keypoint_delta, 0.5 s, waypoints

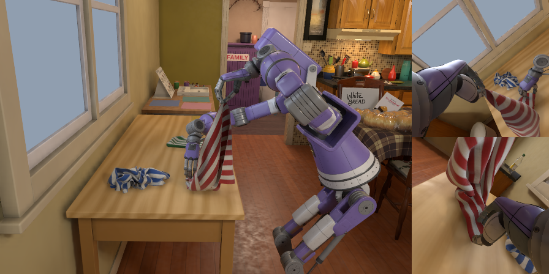R -38 621 1412, -1 99 -12, -12 -12 -99, 37, tips 15 21 125, 21 73 126, 4 73 126, -13 74 122. L 75 247 1240, -26 97 4, 95 26 -15, 0, tips 16 -45 121, 21 -57 124, 4 -54 124, -13 -53 121. Base. Camera 1450, 1 30 95, 100 -2 0

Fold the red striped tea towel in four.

R500518499500501504499500495t500500500i500500500m500500500r500500500 L500500500504501499496499501t501493497i499506498m500500500r500500500 B500500500
